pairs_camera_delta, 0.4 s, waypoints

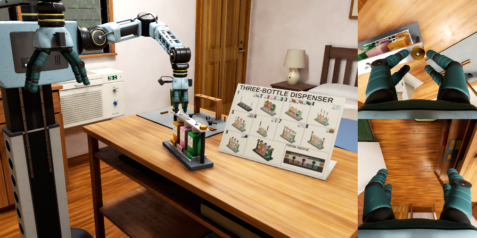R -300 -91 816, -1 95 31, 74 -20 64, 112, tips 19 -66 131, 19 66 131, -19 66 131, -19 -66 131. L 5 -48 1385, -1 95 31, -12 -30 95, 34, tips 18 25 131, 19 -25 131, -19 -24 131, -19 24 131. Base. Camera 548, 1 -95 -31

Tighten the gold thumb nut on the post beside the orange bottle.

R: position x=+0 y=+0 z=+0 | L: position x=+0 y=+0 z=+0 grip=-16 thumb thumb_x=+0 thumb_y=-9 thumb_z=+0 index index_x=+0 index_y=+6 index_z=+0 middle middle_x=+0 middle_y=+7 middle_z=+1 ring ring_x=+0 ring_y=-8 ring_z=+1 | base forward=+0 left=+0 turn_left=+0.0
